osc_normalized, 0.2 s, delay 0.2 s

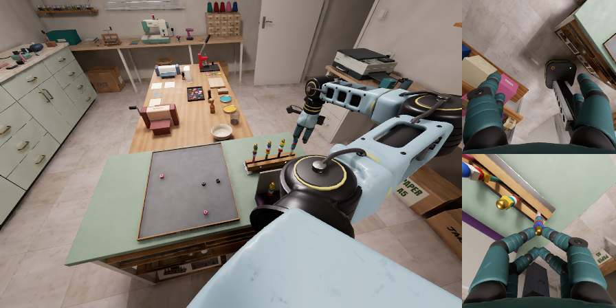R 167 -678 157, -3 0 -100, -2 -100 0, 6, tips 18 -12 130, 19 11 131, -19 5 130, -19 -5 130. L 403 318 359, 0 0 -100, 0 -100 0, 112, tips 19 66 131, 19 -66 131, -19 -66 131, -19 66 131. Base. Head -54 46. Camera 98 -67 618, 40 -57 -72, -81 -58 0

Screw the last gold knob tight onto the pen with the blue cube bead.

[0.029, 0.035, 0.000, 0.000, 0.003, -0.649, 1.00, 0.000, 0.000, 0.000, 0.000, 0.000, 0.000, 0.000, 0.000, 0.000, 0.000, 0.000, 0.000, 0.000, 0.000, 0.000, 0.000, 0.000, 0.000, -1.00, 0.000, 0.000, 0.000, 0.000, 0.000, 0.000, 0.000, 0.000, 0.000, 0.000, 0.000, 0.000, 0.000, 0.000, 0.000, 0.000, 0.000]
